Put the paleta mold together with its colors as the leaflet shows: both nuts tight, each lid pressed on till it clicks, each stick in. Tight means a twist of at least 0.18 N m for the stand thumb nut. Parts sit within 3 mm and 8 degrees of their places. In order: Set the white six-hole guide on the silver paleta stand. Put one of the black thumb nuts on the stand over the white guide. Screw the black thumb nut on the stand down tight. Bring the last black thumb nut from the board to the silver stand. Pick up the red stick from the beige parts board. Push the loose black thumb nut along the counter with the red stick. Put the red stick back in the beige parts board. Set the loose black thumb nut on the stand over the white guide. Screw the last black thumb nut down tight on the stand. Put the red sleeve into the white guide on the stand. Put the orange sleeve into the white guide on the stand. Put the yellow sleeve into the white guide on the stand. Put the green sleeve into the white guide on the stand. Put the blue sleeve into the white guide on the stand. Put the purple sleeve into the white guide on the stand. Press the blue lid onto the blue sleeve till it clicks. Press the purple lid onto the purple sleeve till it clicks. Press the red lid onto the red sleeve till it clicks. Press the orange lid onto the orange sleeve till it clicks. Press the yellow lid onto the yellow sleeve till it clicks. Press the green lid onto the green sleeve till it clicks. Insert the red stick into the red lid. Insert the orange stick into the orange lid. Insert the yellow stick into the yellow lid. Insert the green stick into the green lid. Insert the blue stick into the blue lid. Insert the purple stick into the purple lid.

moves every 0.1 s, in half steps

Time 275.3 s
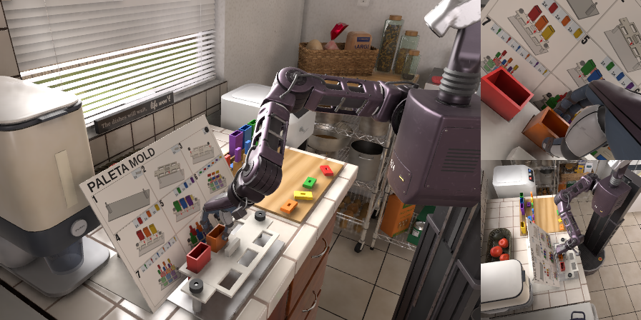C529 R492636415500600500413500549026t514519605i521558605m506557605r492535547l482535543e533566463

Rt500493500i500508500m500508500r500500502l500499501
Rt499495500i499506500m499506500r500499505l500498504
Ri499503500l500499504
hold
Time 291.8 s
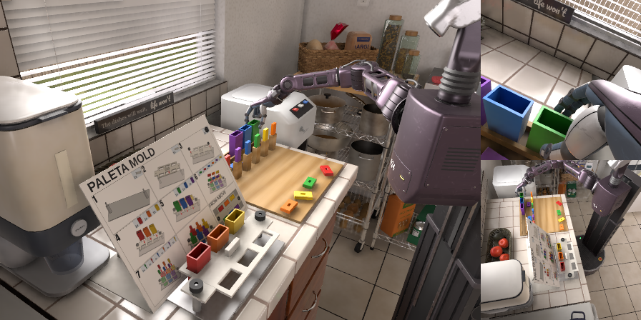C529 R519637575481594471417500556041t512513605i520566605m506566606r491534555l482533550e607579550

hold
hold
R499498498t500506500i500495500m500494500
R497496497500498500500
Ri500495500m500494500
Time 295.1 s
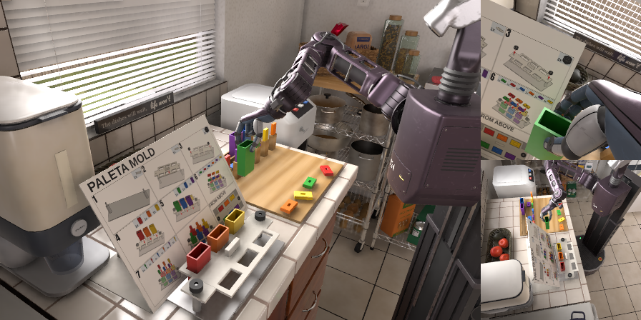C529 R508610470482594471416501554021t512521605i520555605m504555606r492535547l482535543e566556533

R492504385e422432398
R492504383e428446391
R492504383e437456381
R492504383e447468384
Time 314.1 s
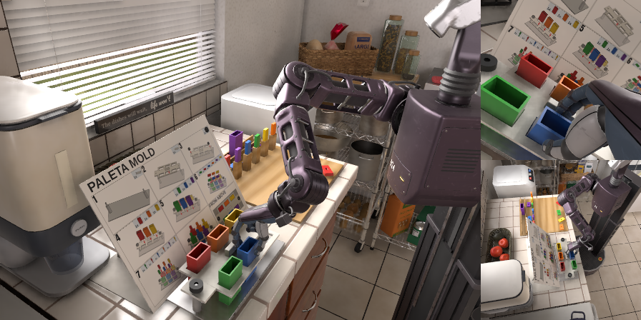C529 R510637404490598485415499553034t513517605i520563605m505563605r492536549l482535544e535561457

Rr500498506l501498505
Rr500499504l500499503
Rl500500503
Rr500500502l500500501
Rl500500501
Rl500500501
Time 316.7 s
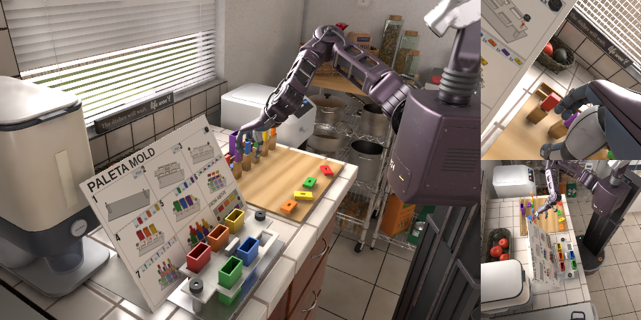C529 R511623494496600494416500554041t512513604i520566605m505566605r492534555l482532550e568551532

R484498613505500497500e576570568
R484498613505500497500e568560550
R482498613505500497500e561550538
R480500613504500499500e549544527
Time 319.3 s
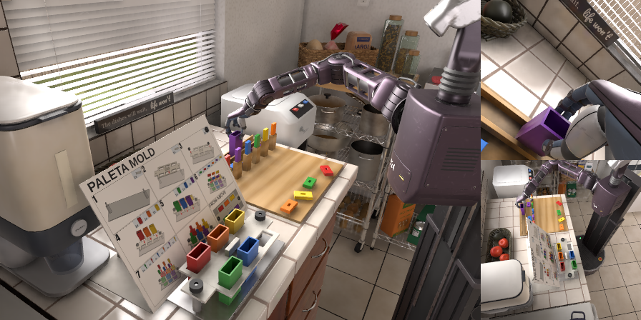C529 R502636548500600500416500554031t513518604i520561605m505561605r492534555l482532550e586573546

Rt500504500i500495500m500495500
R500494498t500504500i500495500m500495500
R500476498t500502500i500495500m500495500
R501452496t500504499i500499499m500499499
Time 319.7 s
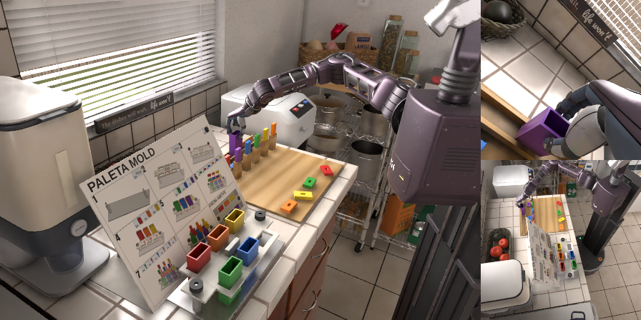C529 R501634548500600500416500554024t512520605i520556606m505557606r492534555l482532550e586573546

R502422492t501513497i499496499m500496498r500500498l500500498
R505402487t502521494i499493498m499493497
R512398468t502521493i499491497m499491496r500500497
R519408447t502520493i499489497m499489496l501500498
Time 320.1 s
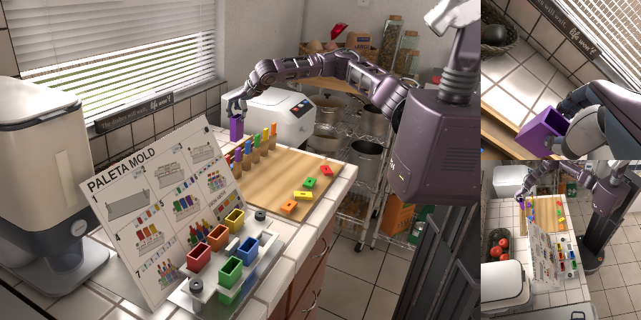C529 R503617545500600500416500554022t513523604i520557605m505557605r492534553l482533548e589569547

R529432425i499488497r500500498
R535458408r500500498l501500498
R536480396i499489497r500500498l500500498
R534492391e482476491
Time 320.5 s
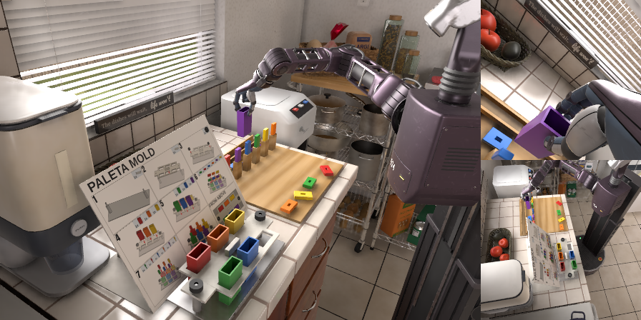C529 R509607528500600500416499554021t513522604i520556605m505556605r492534551l483533546e589567547

R528500387r500500498l500500498e469454482
R524502387e461436474
R522502386e452430463
R520500387m500490497r500501498l500501499e442428450
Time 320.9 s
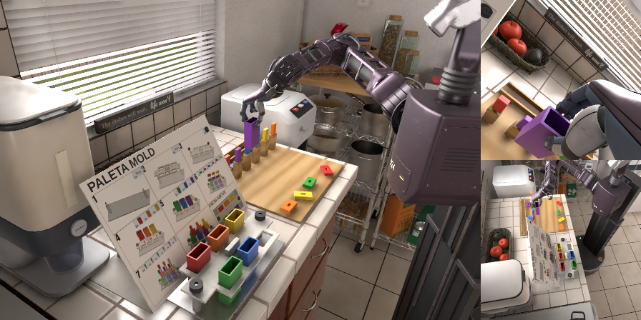C529 R514607505500600500416499554021t513522604i520556605m505556605r492534549l482533544e581555541

R514500386e435426438
R511500383498498500500e434418419
R509500383e437410400
R508500386t501520494m500490496r499501499l500501500e443418389
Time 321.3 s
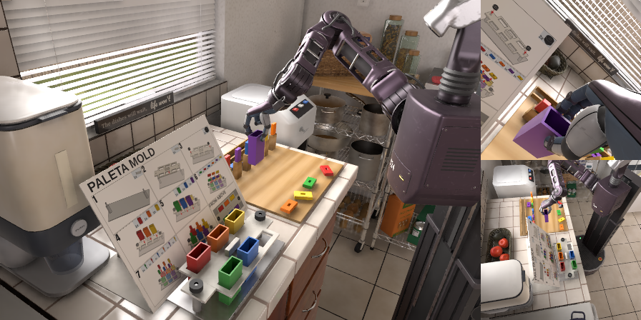C529 R516607482500600500416500554021t513522604i520556605m505556605r492535548l482534543e567538525

R507500388e451432383
R508500386e453452383
R506500386e461462383
R506500386e470468379
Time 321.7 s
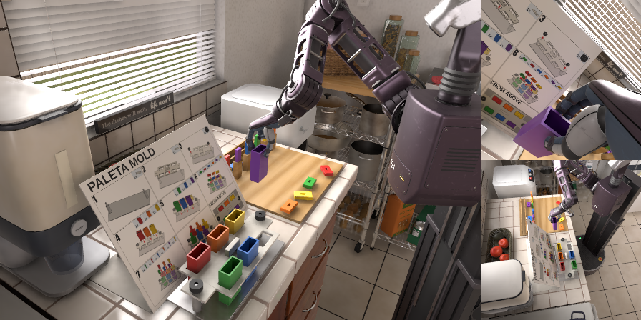C529 R517607459500600500416500554021t512522604i520556605m505556605r491535547l482535543e557527500

R506502386e475482385
R507506388500498500500e475500395
R507516388e474514399
R506524392e475524401
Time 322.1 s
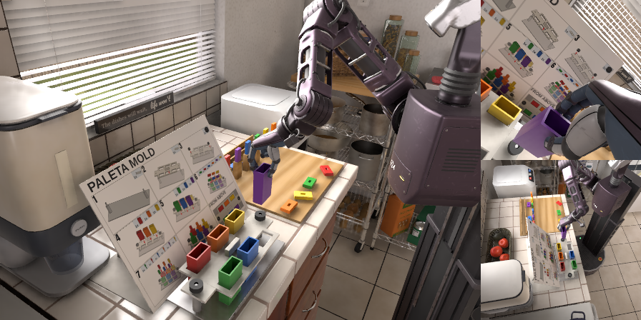C529 R518609436500600500415500553021t512522604i520556605m505556605r491535547l482535543e552525477

R505540406e465544417
R504552425e454566445
R503552455e454570476
R501540480e466558496
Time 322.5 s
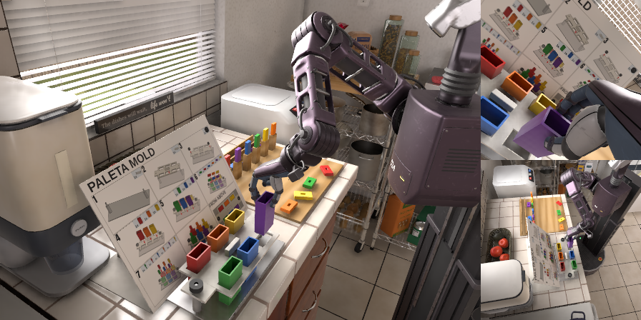C529 R519618420500600500415500553021t512522604i520556605m505556605r491535547l482535543e544537464

R501520496e481534503
Re493510502
R504500499
hold
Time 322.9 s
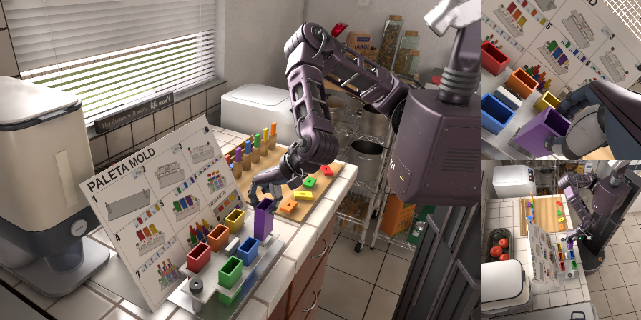C529 R519621420500600500415500553021t512522604i520556605m505556605r491535547l482535543e541541464

hold
hold
hold
R501500502
hold
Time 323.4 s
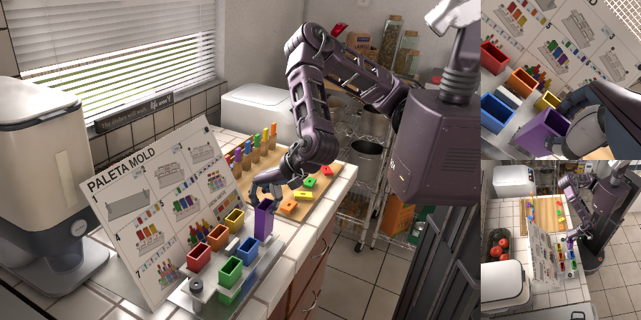C529 R519621420500600500415500553021t512522604i520556605m505556605r491535547l482535543e541541465

Rt503521493r500501500l500501499
hold
hold
R500500498
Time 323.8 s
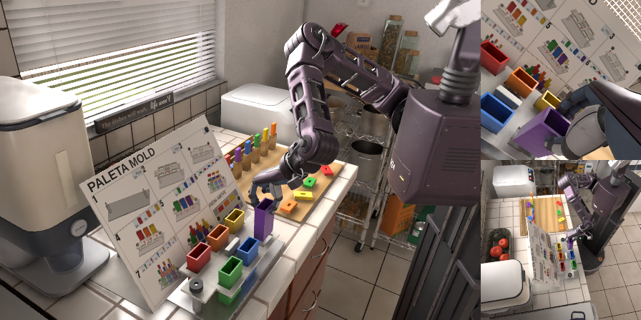C529 R519621420500600500415500553021t513522604i520556605m505556605r491536547l481535542e541541465

R501502496
R503506497
R502508499
R502508500
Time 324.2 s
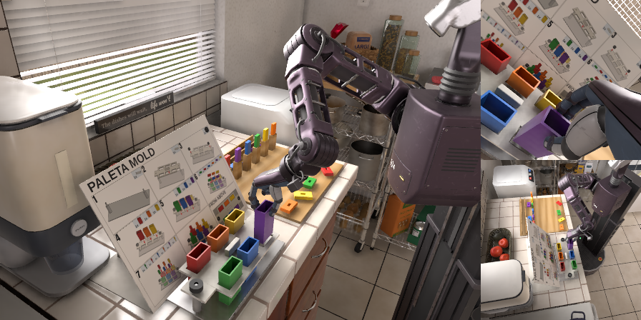C529 R519623420500600500415500553021t513522604i520556605m505556605r491536547l482535542e541542464

R500510500
R500512498
R500514498
hold
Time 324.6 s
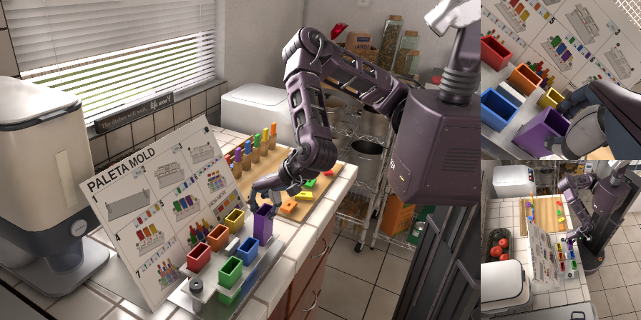C529 R519625420500600500415500553021t513522604i520556605m505556605r491536547l482535542e540543464

R502502499
hold
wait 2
R502514499e494516500
R502530499e488530497
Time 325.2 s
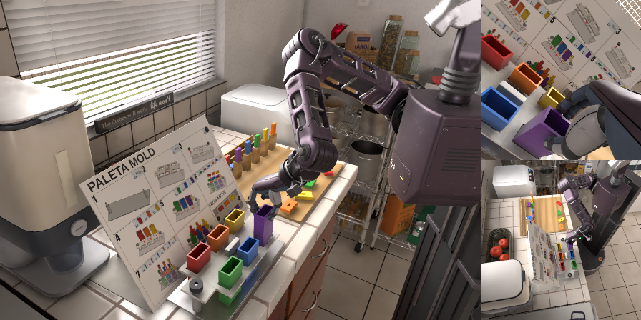C529 R519626420500600500415500553021t513522604i520556605m505556605r491536547l482535542e540545464

R500540500e487534495
R500540500e487532493
R502536499e489530493
R502528499
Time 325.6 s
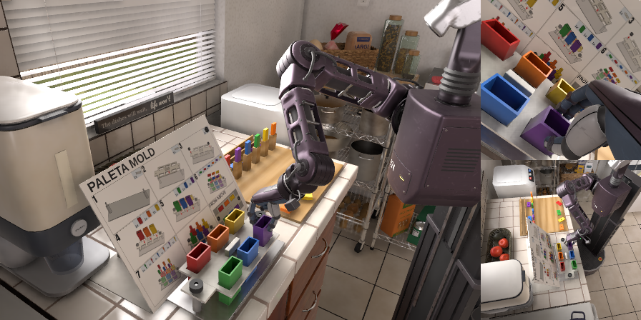C529 R519634420500600500415500553021t513522604i520556605m505556605r491536547l482535542e537551462

R502516499
R502510499t501516496i499492498m500492497
Rt500505499i499497499m500497499
R500500500t500499500i500501500m500501500
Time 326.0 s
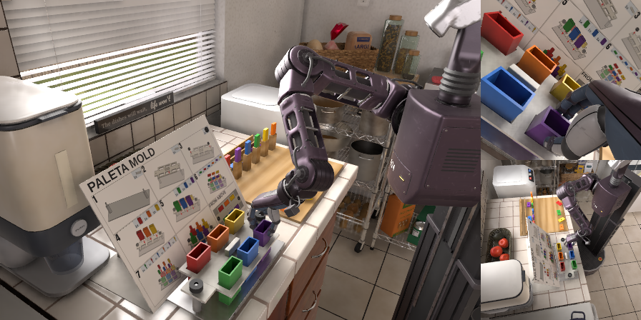C529 R519637420500600500415500553022t513521605i520556605m506556605r491536547l482535542e536553462

R500498500t500497500i500504500m500504500
Rt500496500i500505500m500505500
Rt500493500i500508500m500508500r500498502l500499503
R502500499i500506500m500505500r500497503
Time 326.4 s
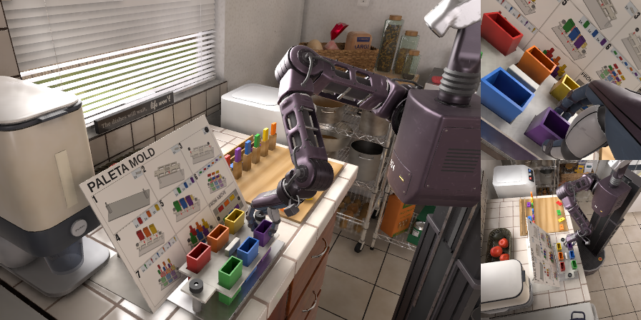C529 R519637420500600500415500553033t513517605i520562605m506562605r491536547l481535543e536553462

Rt500497500i500503500r500500504l500499504
Rr500500503l501498503
Rr500500502l501498503
Rr500500502l501499502
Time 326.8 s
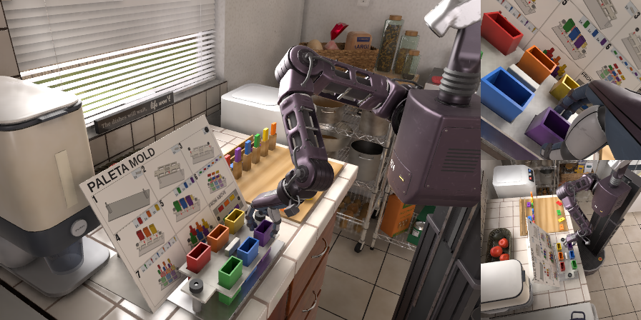C529 R519637420500600500415500553039t512513605i520565605m506565605r492534553l482533548e536553462

Rr500500502
Rl500500501
Rr500500502l500500501
Rl500500501
hold
R502486499
R502466499
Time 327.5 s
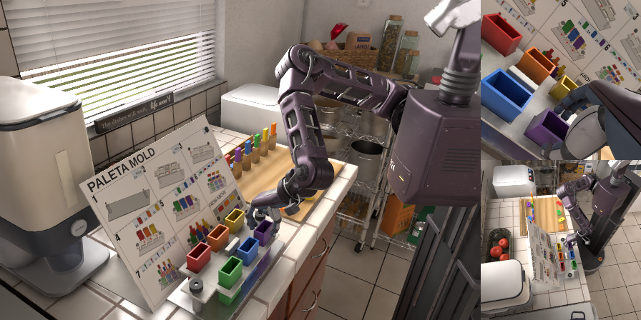C529 R519635420500600500415500553039t512513605i520565605m506565605r492534555l482533550e537553462

R501450513500496500500t500489500i500512500m500512500e513458524
R501444535500490500500t500485500i500515500m500515500e523436541
R501450560500480500500e528432563
R501466577500470500500e526448587
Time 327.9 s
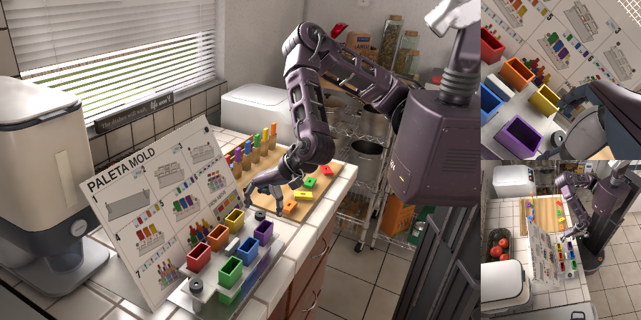C529 R519625429500600500410500544066t512500605i520579605m506579605r492534555l482533550e541542470

R499480584500464500500
R500492582500462500500
R502496583500462500500
R502498583502462500500e535512624
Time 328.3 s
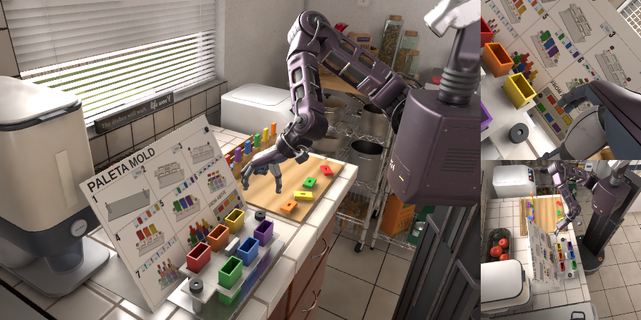C529 R519623446500600499402500518069t512498605i520580605m506579605r492534555l482533550e546538493

R500498582502464500500e542534636
R498498582500464500500e557552644
R496498583500462500500e572562640
R494500583500462500500e584564626
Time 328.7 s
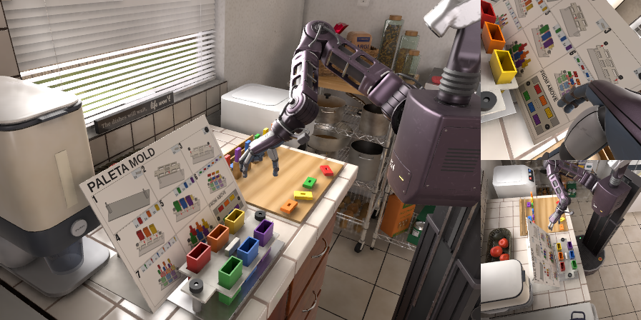C529 R518623464500600499400500491069t512498605i520580605m506579605r492534555l482533550e557547521

R490498582502462500500e589564607
R490498582502462499500e590560586
R485498583502462500500e586558569
R483498582500462500500e576554552
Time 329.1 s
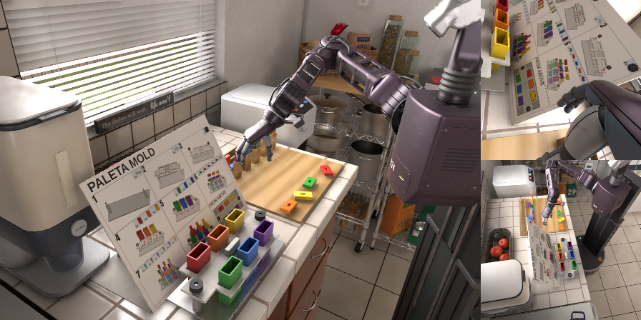C529 R515623481500600500406500466069t512498605i520580605m506579605r492534555l482533550e575559540

R480500581500460500500e561550538
R478498579502460500500e545542526
R476500581502462500500e529534516
R476498579502462500500e516520508
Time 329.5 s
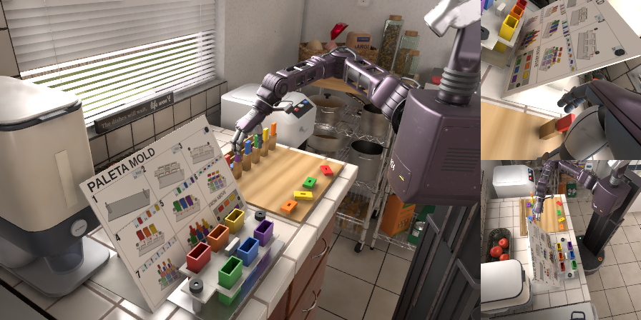C529 R511623498501600500419501442069t512498605i520580605m506579605r492534555l482533550e585568545

R474498578502462500500
R474500578501460502500
R472504578500460502500
R472510580500462500500
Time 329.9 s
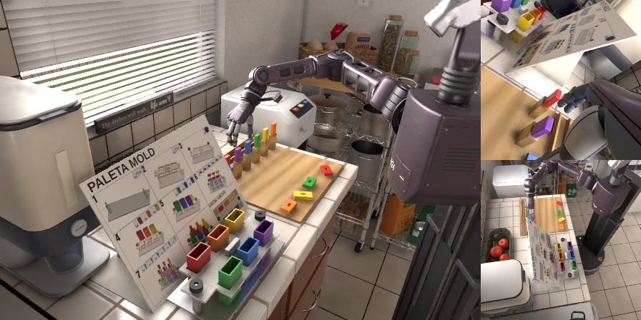C529 R505623515500600499437500422069t512498605i520580605m506579605r492534555l482533550e583570545

R476526570500472500500
R484546548501484502500
R492568525
R498584510502498500500e480528491
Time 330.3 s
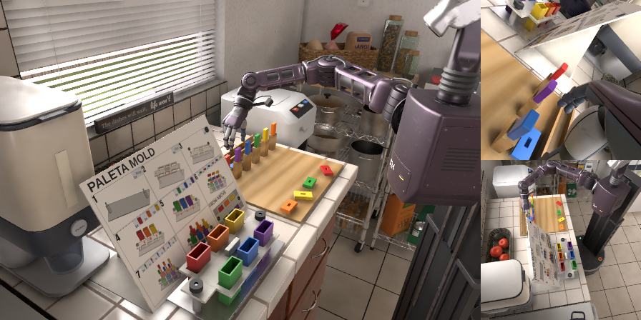C529 R502634524500600499446499416069t512498605i520580605m506579605r492534555l482533550e577575543

R500582500e482524491
R500564498
R501538496
R502516499
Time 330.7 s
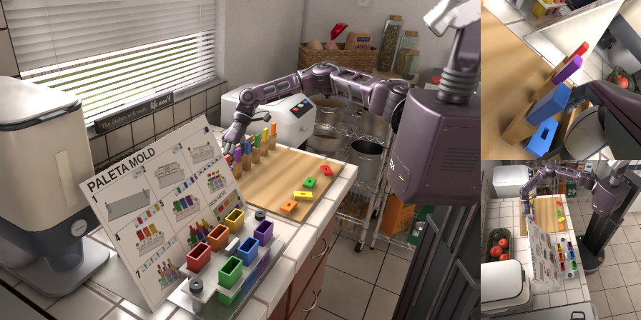C529 R502646524500600499446500416069t512498605i520580605m506579605r492534555l482533550e574579541

hold
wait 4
R501498496
hold
R501496496
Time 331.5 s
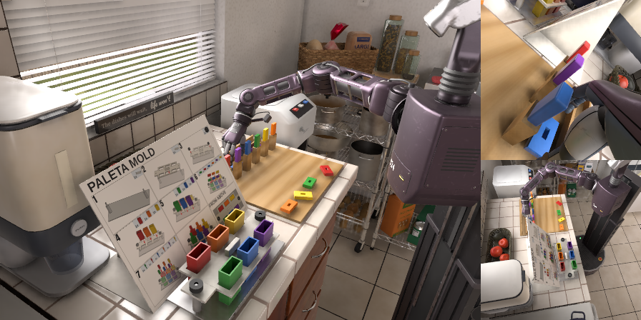C529 R502646524500600500446500416069t512498605i520580605m506579605r492534555l482533550e574579541

hold
hold
hold
R503508497
R505516497
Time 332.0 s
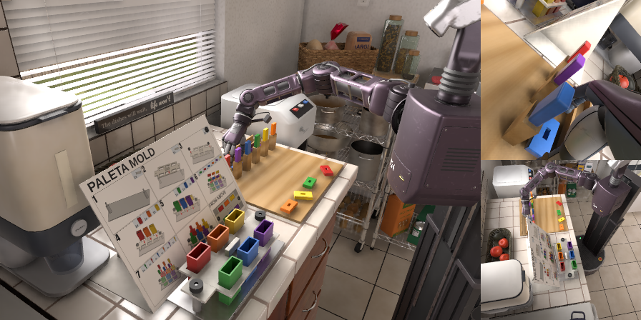C529 R502647524500600500446500416069t512498605i520580605m506579605r492534555l482533550e574579541

R502522499502498500500
R502524499t500504500i500495500m500495500
R501522496
R501516496t500504500i500495500m500495500
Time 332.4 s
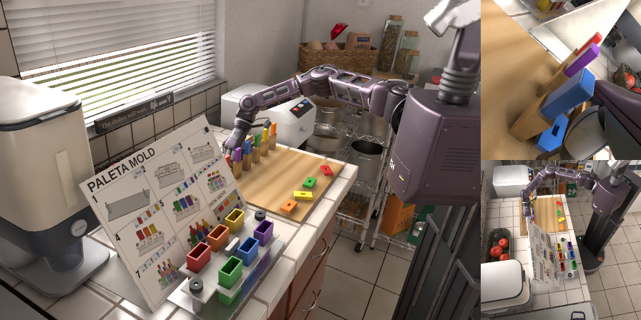C529 R502652524500600500447500415061t513502605i520575605m506575605r492534555l482533550e573582541

R500508498t500504500i500495500m500495500
Rt500504500i500495500m500495500
R502500499t500504500i500495500m500495500
Rt500504500i500495500m500495500
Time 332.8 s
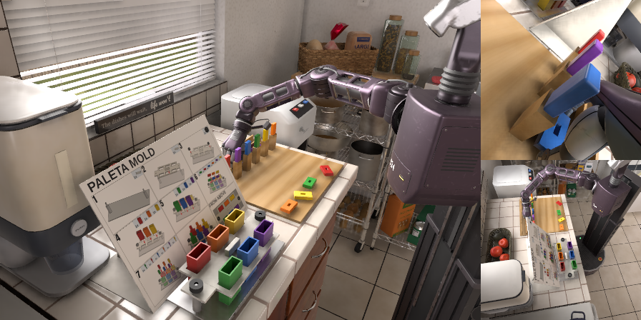C529 R502653524500600500447500415052t513505605i520569605m506570605r492534555l482533550e573582540

Rt500499500i500495500m499500500
Rt500511500m499495499
Rt501524497i499491499m500490498r500500498l501500498
R500486498t503534493i499486498m500485496
R500462498r500500498
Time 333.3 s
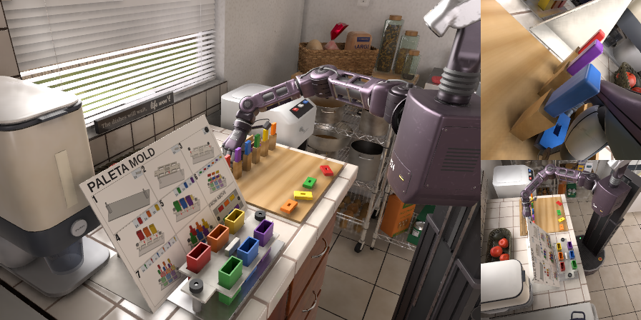C529 R502652524500600500447500415049t512508605i520568605m505569605r492534553l482533548e573582541

R501430496t503533493i498483497m499483496r500500498l501500498
R503400497r500500498
R503388497r500500498l500500498e519452507
R503390497
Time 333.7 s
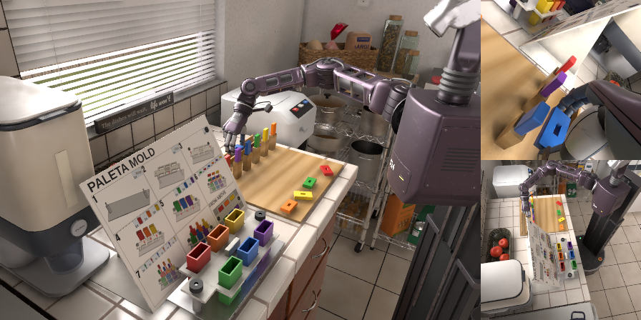C529 R502634524500600501447500415048t513508605i519568605m505568605r492534551l483533546e577575543

R505410481t502533492r500500498l500500498
R510436451
R516462419
R522484394r500501498l500501499
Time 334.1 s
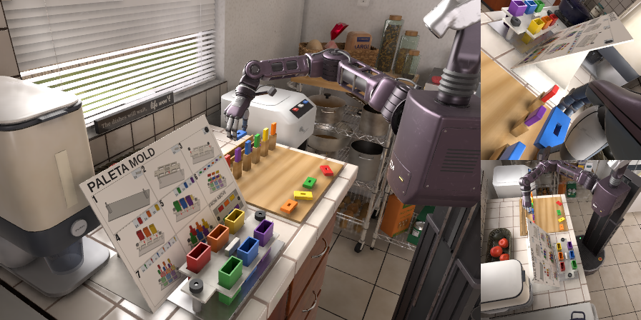C529 R504620516500600501447501415048t513508605i519568605m505568605r492534549l482533545e579570543

R525498385e497486497
R526504381
R525508383
R523510382
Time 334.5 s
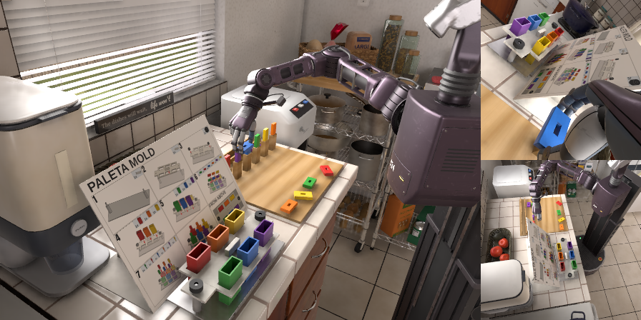C529 R509621492500600501447501415048t513508605i519568605m505568605r492535548l482534544e577567542

R520508379e453478472
R516508380e445472464
R514508378t501533492r500501499l500501499e437470453
R512508379e434472444
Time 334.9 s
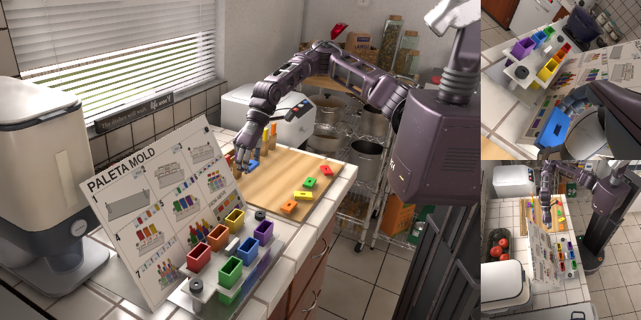C529 R512623468500600501447501415048t513508605i519568605m505568605r492535548l482534543e566561535

R508508378e428474433
R504508377e427476422
R499508380e431482415
R495508379e434490409
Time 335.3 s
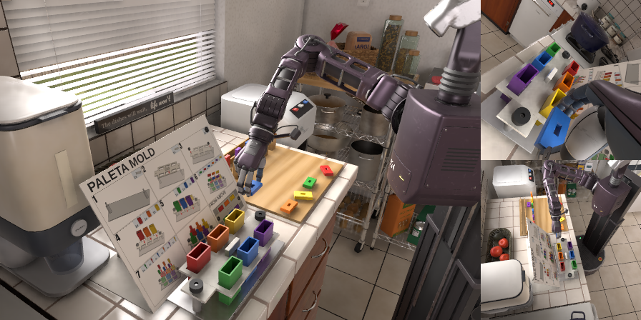C529 R512625443500600501447501415048t512508605i519568605m505568605r492536547l482535543e551556519

R495508379e439498404
R493508379e445504400
R492506383500500502500e454508402
R493506389e462514404
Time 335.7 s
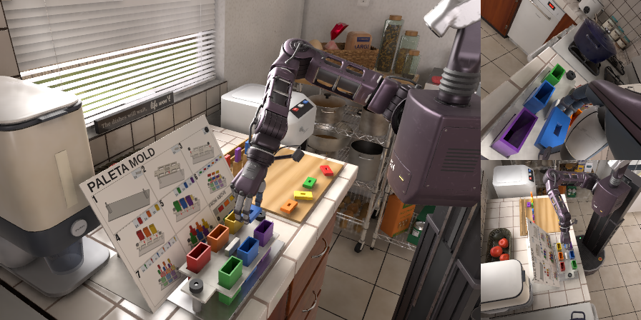C529 R511626419500600501447501415048t512508605i519568605m505568605r492536547l482535543e539556498

R492504407e474512421
R494504435e484510440
R497502462e492506465
R500500484e497502487
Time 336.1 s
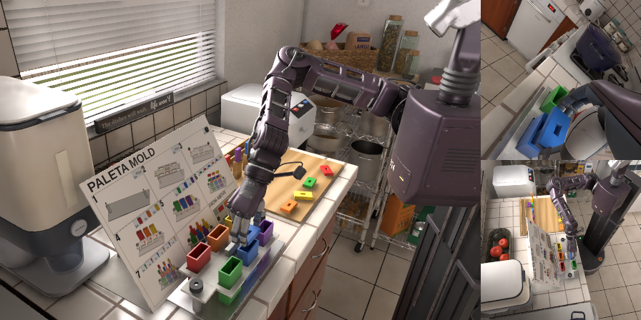C529 R510628404500600501447501415048t512508605i519568605m505568605r492536547l482535543e535558485

hold
hold
hold
hold
hold
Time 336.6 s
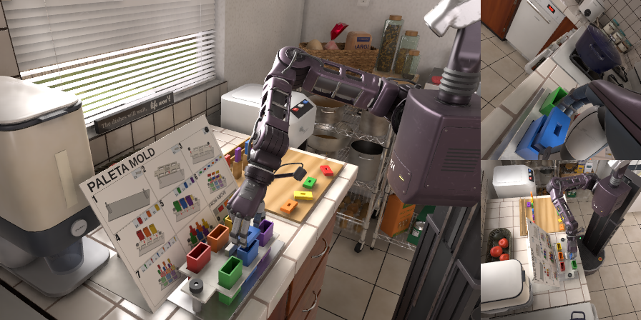C529 R510627404500600501447500415048t512508605i519568605m505568605r492536547l482535543e535558484

R500506498498498500500
R500514498
R502516499500498500500
R502514499
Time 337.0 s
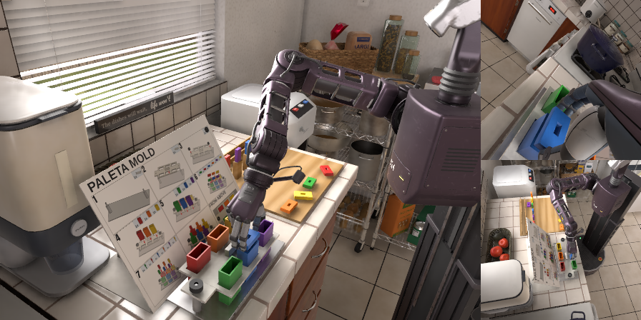C529 R509630404500600500449500414048t512508605i519568605m505568605r492536547l482535543e535560485

R502514499
R502516499
R502516499
R502514499
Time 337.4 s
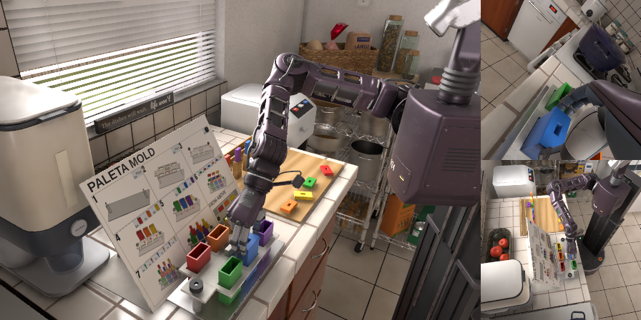C529 R510633404500600500448500414048t512508604i519568605m505568605r492536547l482535543e534562484

R502512499
R500512498
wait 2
R500516500
R500520500
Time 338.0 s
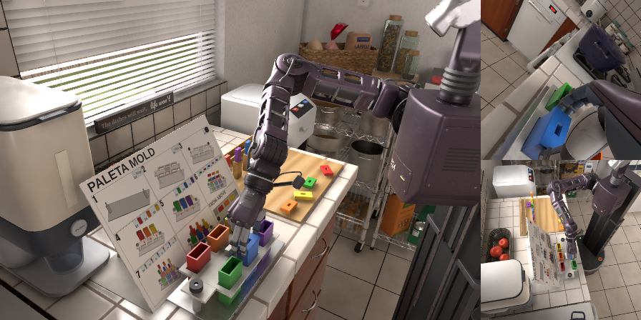C529 R510633404499600499449499414048t512507604i519568605m505568605r492536547l482535543e534563484

R500524500
R500526500
hold
R500524500
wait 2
